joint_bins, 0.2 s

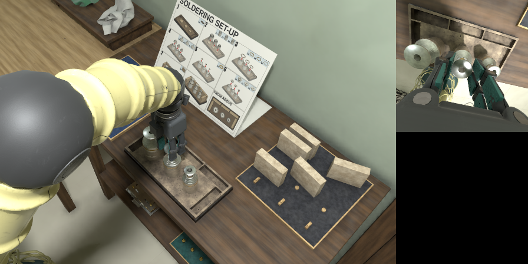R joints 158 23 9 119 -35 -47 37, 626 -281 147, 0 0 -100, -20 -98 0, 37. Torso joints 505. Camera 199 -687 977, 49 36 -79, 60 -80 0

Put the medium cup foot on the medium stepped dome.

127 128 127 128 128 129 128 77 128
